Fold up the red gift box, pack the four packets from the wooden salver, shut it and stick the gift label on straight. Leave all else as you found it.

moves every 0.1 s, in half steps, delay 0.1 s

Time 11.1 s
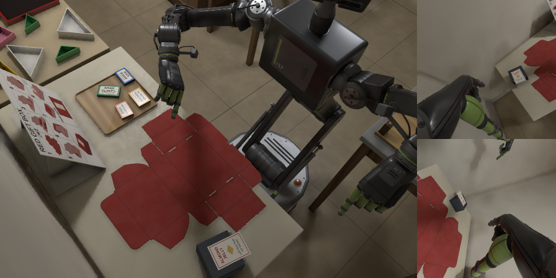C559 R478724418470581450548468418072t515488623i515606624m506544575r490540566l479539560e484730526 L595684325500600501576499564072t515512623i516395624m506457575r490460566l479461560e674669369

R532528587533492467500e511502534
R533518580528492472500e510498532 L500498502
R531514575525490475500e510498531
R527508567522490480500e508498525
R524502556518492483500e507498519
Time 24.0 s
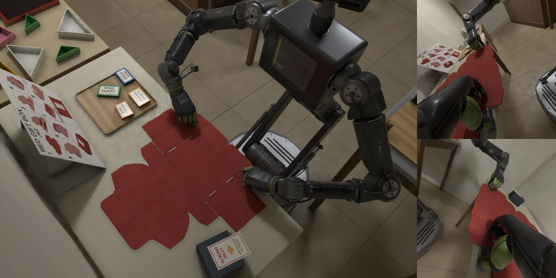C559 R495793448509599485550483415015t517526606i517567607m506543575r490540566l479539559e503750544 L555793382487599511576517437015t517475607i517433607m506457575r490460566l479461559e652753363

R505498497 L497498505t501498499
R507498494500498500500t500502499 L496498507
L496500507
R507498496
R507496496t500504498 L496498507
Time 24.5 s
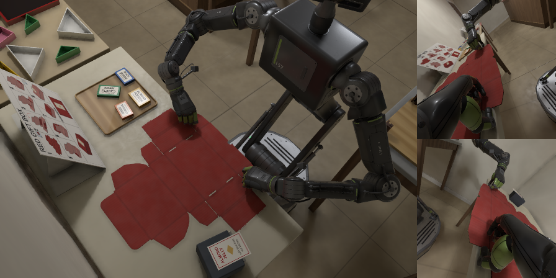C559 R496792448509599486551483416016t517524608i517567607m506543575r490540566l479539559e502750543 L554793382487599510576517437016t517476607i517433607m506457575r490460566l479461559e652753363

R507496496 L498496507t501496498
R513496495 L501496506
R519496493498502500500t501505497 L509496502
R529496491t501506497 L516494500t501495497
R532496490 L520494499502502501500t501494497
R531496490500502498500t502507496 L518496499
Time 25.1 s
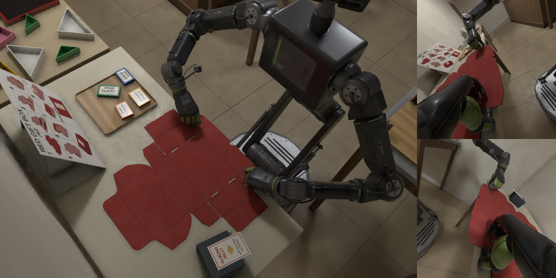C559 R499792447508599485551483415017t516524607i517567607m506543575r490540566l479539559e503751544 L558792381487599511576517437016t517476607i517433607m506457575r490460566l479461559e655751363

R523496492 L511496501
R515488494 L503490505500500500500t501493497
R511482495t502508496 L498482509
R511474493 L495474512
R512472491 L493470514t502492496
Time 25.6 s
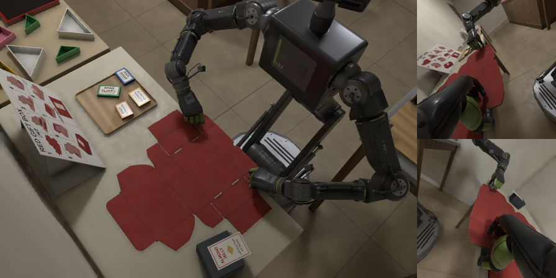C559 R502789446508599485550483415015t517525606i517567607m506543575r490540566l479539559e503750544 L559790380487599511575517436016t517476607i517433607m506457575r490460566l479461559e656749362

R516472488t502508497 L490470517
R515476486 L488474517
R514486488 L491486515t502492497
hold
Rt501505501
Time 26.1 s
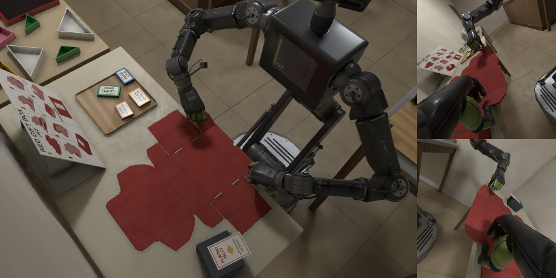C559 R503783445508599485550483415012t517528603i517567607m506543575r490540566l479539559e501749543 L558784382487599511575517436013t517472603i517433607m506457575r490460566l479461559e655748361

L496504507
Rt501503502 Lt501496501
Rt501503502 Lt501497502
Rt502503503 Lt501498503
R508500492t502502503 L492500510t501498503
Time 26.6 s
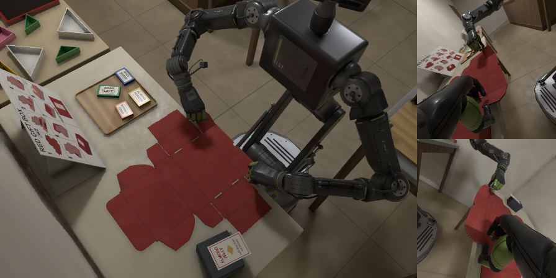C559 R503783445508599485550483415013t517528605i517567607m506543575r490540566l479539559e501749543 L558784382487599511575517436011t518471603i517433607m506457575r490460566l479461559e655748361

R513490484 L486490518t501499504
R519484479t501503501 L481484523t501499504
R521484476t501504501 L480486526
R522486474 L478488526t500499503
R524488473t501504501 L478490528
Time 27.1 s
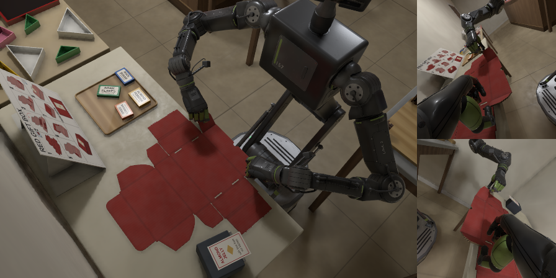C559 R507777440508599485550483415014t517526606i517567607m506543575r490540566l479539559e499750538 L555778386487599510575517436013t517473606i517433607m506457575r490460566l479461559e650749360

R524492471 L477494531t501499503
R526496471 L475496531
R524502471t501500502 L474504529t501501504
R518508475500500500500t501498503 L477512524
R520516474t500495503 L477518524t500505504
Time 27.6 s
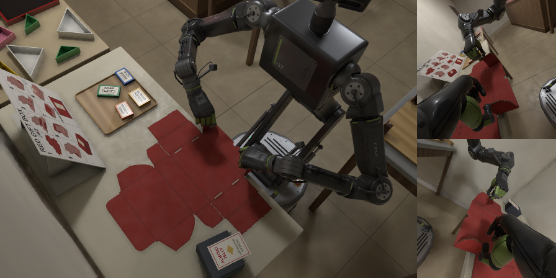C559 R513775433509598485550483415007t519533604i517567607m506543575r490540566l479539559e498753531 L548776393486598511575517436007t518467605i517433607m506457575r490460566l479461559e642753360

R527520468t499493504 L473524532t500508505
R530528464t499490505 L469532534t499511506
R530528464t499494502 L470528536t499506502
R528530470 L475530533
R523532478 L482532527t500501499
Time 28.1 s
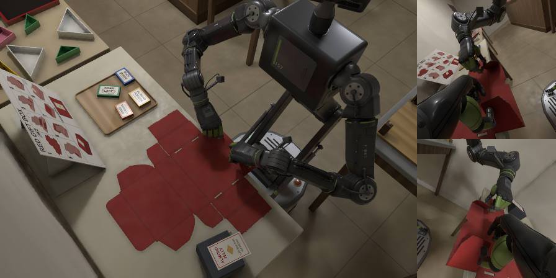C559 R520783424509599485550483415017t517524609i517567607m506543575r490540566l479539559e501760522 L541783402487599511575517437017t517477610i517433607m506457575r490460566l479461559e634759364

R517534485 L488534519t500500498
R512532491t500501499 L493532512t500498498
R507526496 L498526507t500498498
R505516497t500501499i500502501 L498516507t500498499i500498501
R506508499t500501499 L497508505t500498499i500497501
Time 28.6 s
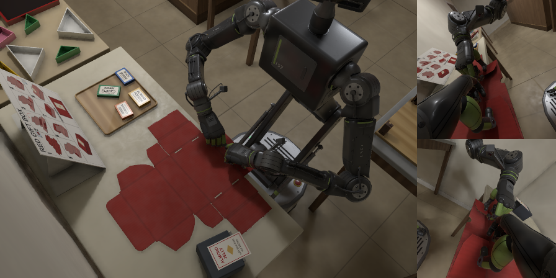C559 R522790422509598485549482415015t517525607i518565607m506543574r490540566l479539559e503763521 L539791404487598511576517437014t517475606i518435607m506457575r490460566l479461559e634763367

Rt500502499i499504501 Li499496501
R504502499 Li499495500
L498502507
R502486501i500504500 L499488504i499495500
R499462504t501500500 L502464501i499495500
R494448510 L507446494i499495501
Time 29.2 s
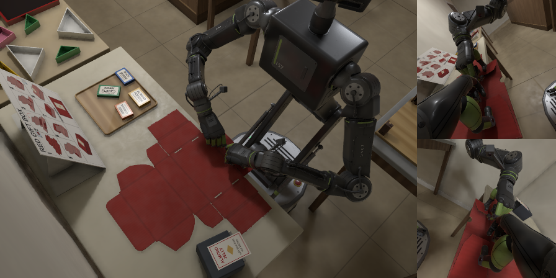C559 R522789422509598485549482415014t517527606i517567608m506543575r490540566l479539559e503762521 L539789404487598511575517437014t517474606i517433608m506457575r490460566l479461559e634762366

R488446517 L515444486
R485448522i500499500 L520448481i500501500
R483450523i500498500 L519450479i500503500
R469450526 L520450466
R446446532t499500500 L521446443i500502500
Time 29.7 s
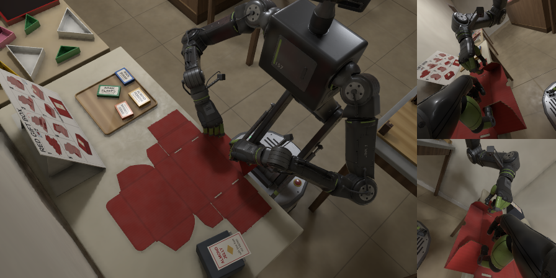C559 R518775427509598485550483415015t518526606i517569608m506544575r490540566l479539559e497755524 L543776399487598511575517437015t517474607i517431608m506457575r490460566l479461559e636755360

R426462527 L514460424
R411486514 L500484409
R404506497 L482506403
R405518483 L468518407
R409526473 L460524413
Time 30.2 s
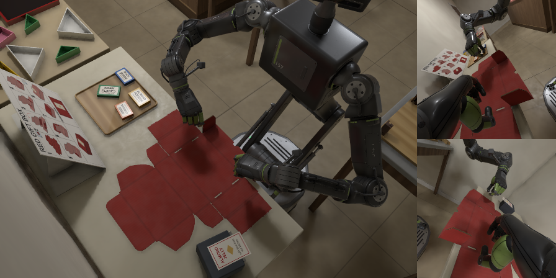C559 R495770430509598485549482415015t517526606i517568608m506544575r490540566l479539559e493750524 L542771376487598511575517437015t517474607i517432608m506457575r490460566l479461559e635749356

R410528469 L454528417
R411526467 L455528419
R411526467 L455528419
R421538472 L459538426
R437558479500500502500 L466556440
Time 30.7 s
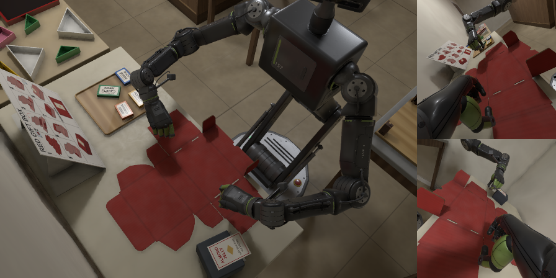C559 R470778421509598485550482415015t517526606i517568608m506544575r490540566l479539559e490748507 L529779353487598512575518436015t517474607i517432608m506457575r490460566l479461559e619748356

R461562485 L481562464
R484552496 L495554487
R499532502 L504534499498498500500
hold
R502502501 L502500501
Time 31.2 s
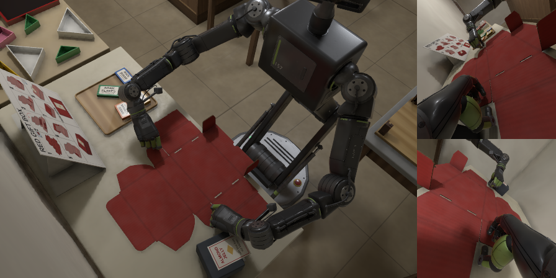C559 R462791418509598485550482415015t517526606i517568608m506544575r490540566l479539559e491750502 L525792346487598511575517437015t517474607i517432608m506457575r490460566l479461559e614751358

hold
hold
hold
R502496501
L500496502
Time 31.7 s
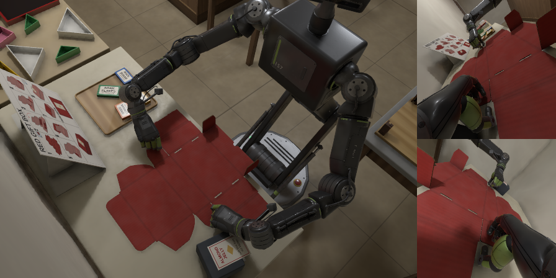C559 R463792418509598485550483415015t517526606i517568608m506544575r490540566l479539559e491750501 L525792346487598511576517437015t517474607i517432608m506457575r490460566l479461559e614751358

R502496501
hold
L500498502
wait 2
R500502502 L500502502
R500506502 L500506502
R502506501
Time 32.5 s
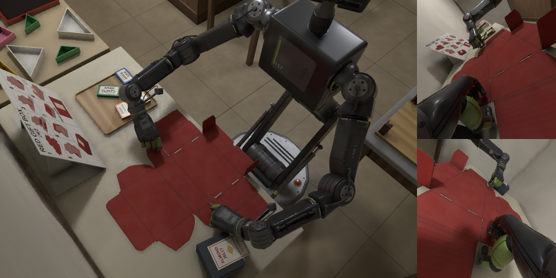C559 R462792418509598485550483415015t517526606i517568608m506544575r490540566l479539559e491750501 L525793346487598511576517437015t517474607i517432608m506457575r490460566l479461559e613751358

R502502500 L500502502
R502502500
hold
R502502501 L502500501
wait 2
Rt501500501 L500500502
R505498497 L498500507
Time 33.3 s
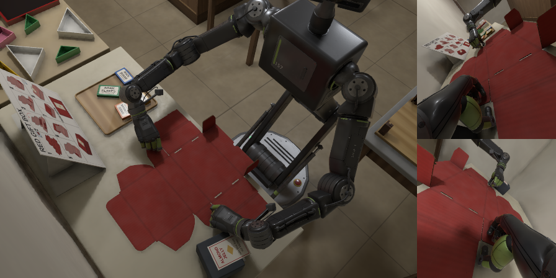C559 R462793418508598485550483415015t517526606i517568608m506544575r490540566l479539559e491750501 L525793346487599511576517437014t517474606i517432608m506457575r490460566l479461559e613751359

R509496494 L496500509
R511498493 L494500510
R509498494 L494500510
R509498494 L495500512
R508498492 L495500512
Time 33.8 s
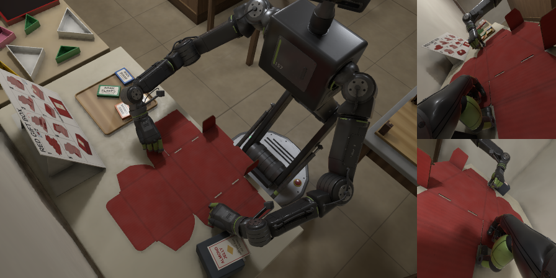C559 R464793416509598485550483415015t518526607i517568608m506544575r490540566l479539559e492751500 L523793349487599511576517437015t517474606i517432608m506457575r490460566l479461559e613751359

R510498491 L495500512
R510498491t500501500 L493500512t501499500
R500500502 L502500500
Rt500503499 Lt501497500
Rt500503498 Lt501497500
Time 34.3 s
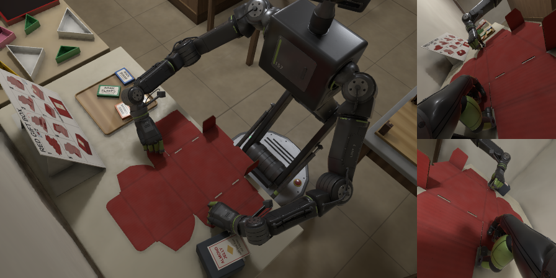C559 R465793416509598485550483415016t517525607i517568608m506544575r490540566l479539559e492751500 L523793349487599511576517437015t517474606i517432608m506457575r490460566l479461559e612751359

R502498501
hold
Rt500502499
L501500504
R504498499 L500498506
R505498497t500503500
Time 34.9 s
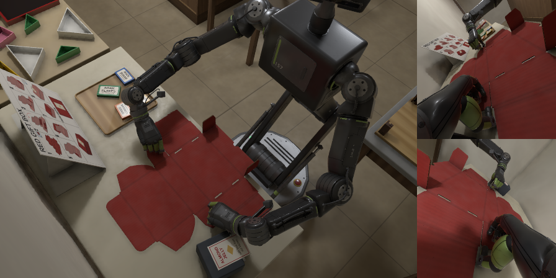C559 R465793416509598485550483415015t517526606i517568608m506544575r490540566l479539559e492751500 L523793349487599511576517437015t517475607i517432608m506457575r490460566l479461559e612751359

Lt501497499
R505496497 L499496504
R505494497 L499494504
R505488497 L497488505
R505482497t501504498 L498482507t501495498
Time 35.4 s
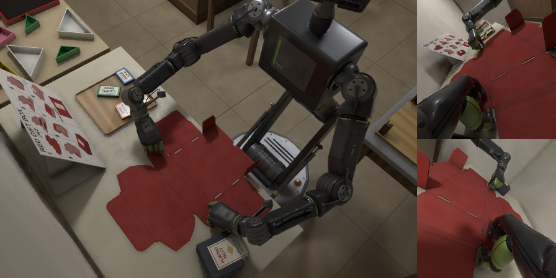C559 R465792416509599485550483415016t516525607i517568608m506544575r490540566l479539559e492751500 L523792349487599511576517437016t517475607i517432608m506457575r490460566l479461559e612751359

R507478496t501505498 L496476509
R509474494 L494472510
R512472491 L493470512
R513470486t502506498 L489470515502500501500
R513474486 L489474515t501495499
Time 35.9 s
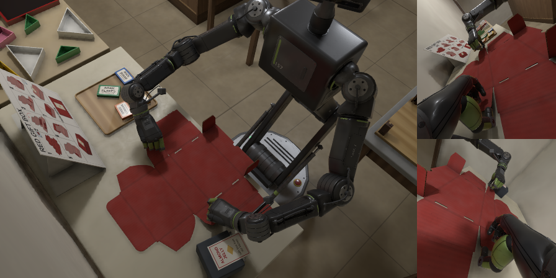C559 R466786415508599485550483415017t516524607i517568608m506544575r490540566l479539559e491749500 L522786350487599511576517437016t517475607i517432608m506457575r490460566l479461559e612750358

R512484489t502507498
Rt502507498 L494496510500500500500
hold
hold
Rt502507499
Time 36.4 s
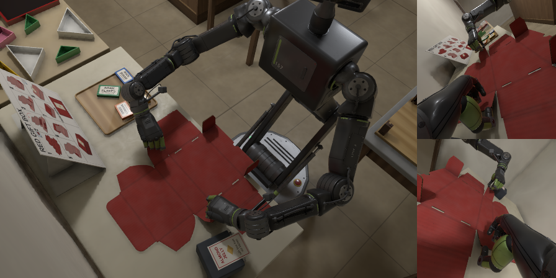C559 R466783414508599485550483415015t517526605i517568608m506544575r490540566l479539559e490749500 L521784351487599511576517437016t517475606i517432608m506457575r490460566l479461559e612749358

R509498494 L494498510
R514490488 L489488515
R518482483 L485480520
R523480478 L482478525
R525482475 L480482528
